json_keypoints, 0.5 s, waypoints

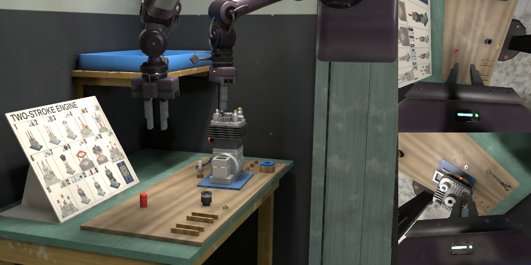R 473 -256 237, 0 0 -100, 62 -78 0, 13. L 522 118 233, 1 -11 -99, -100 -5 0, 26. Base. Camera -92 1473 475, 34 -92 -17, -94 -35 0
{"right": {"points": [473.1, -256.2, 357.3, 462.5, -243.3, 237.3, 483.1, -269.1, 237.2]}, "left": {"points": [521.0, 130.9, 352.5, 498.5, 116.6, 233.2, 544.7, 119.1, 233.2]}, "base": [0.0, 0.0, 0.000]}

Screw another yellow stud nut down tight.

{"right": {"points": [473.1, -256.9, 356.7, 458.9, -237.1, 236.8, 486.4, -276.7, 236.7]}, "left": {"points": [520.2, 130.4, 352.7, 498.2, 116.1, 233.3, 544.3, 118.5, 233.5]}, "base": [0.0, -0.2, 0.000]}
